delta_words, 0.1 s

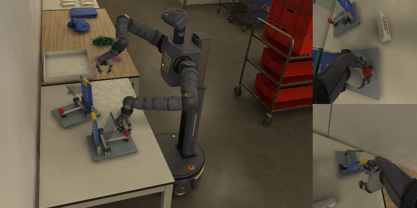R -268 874 1607, -2 100 0, -99 -2 11, 30, tips 15 24 124, 24 69 125, 6 69 125, -10 40 66, -21 39 60. L -113 1105 1328, 28 94 -20, 78 -34 -53, 26, tips 16 -26 124, 23 -68 126, 6 -67 125, -10 -43 56, -22 -41 51. Base. Camera 1986, 3 56 83, 100 -5 0

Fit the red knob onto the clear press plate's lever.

R right 1 open 1t500500500i500500500m500501500r500500500l500500500 L right 3 down 2 away 1 cw 28 close 15t502473491i498516495m500514494r500501500l500500500
